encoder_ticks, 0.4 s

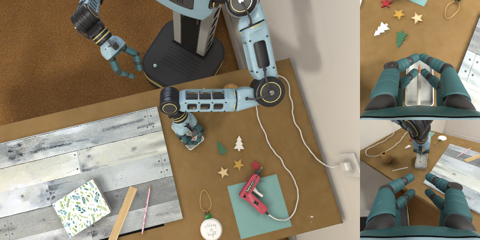R joints 15 21 -25 133 62 -80 67, 380 23 189, 18 83 -53, 98 -21 0, 20, tips 19 -18 131, 19 18 131, -19 18 131, -19 -18 131. L joints 56 52 -72 114 -142 111 33, 459 317 69, 20 56 -80, 94 -33 0, 0, tips 19 6 130, 19 -7 130, -19 -11 132, -19 9 132. Torso joints 612. Camera 572 329 1085, -14 -9 -99, -52 85 0
2221,2285,1764,3562,2749,1135,2814,20,19,-18,131,19,18,131,-19,18,131,-19,-18,131,2683,2644,1230,3341,427,3315,2428,0,19,6,130,19,-7,130,-19,-11,132,-19,9,132,612

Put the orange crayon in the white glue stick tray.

2221,2285,1764,3562,2749,1135,2814,20,19,-18,131,19,18,131,-19,18,131,-19,-18,131,2713,2650,1137,3309,448,3231,2463,0,19,4,129,19,-4,129,-19,-3,129,-19,1,129,612
